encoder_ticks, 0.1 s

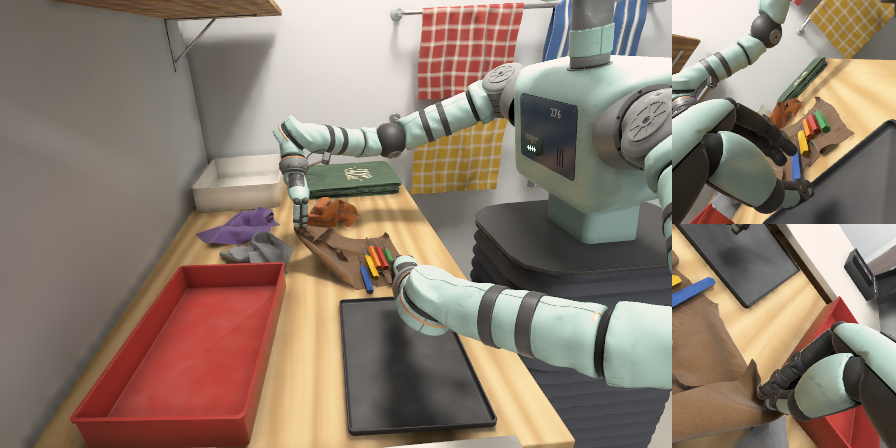R joints 68 29 -32 66 112 -99 -27, 594 -78 890, 5 1 -100, -2 100 0, 0, tips 10 33 105, 18 39 104, 3 42 105. L joints 39 67 -49 109 145 -46 -68, 412 131 842, 3 -50 -86, -4 86 -50, 24, tips 12 -21 104, 18 -58 105, 4 -58 105. Torso joints 209. Base. Camera 551 714 1258, -4 -90 -43, -100 7 -5
2819,2382,1684,2800,3325,924,1740,0,10,33,105,18,39,104,3,42,105,2491,2809,1487,3293,3697,1530,1270,24,12,-21,104,18,-58,105,4,-58,105,209,0,0,2048

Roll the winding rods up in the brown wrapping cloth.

2819,2382,1684,2800,3325,924,1740,0,16,62,90,15,22,96,4,31,99,2491,2808,1487,3293,3697,1530,1270,24,13,-21,104,17,-58,105,4,-58,105,209,0,0,2048
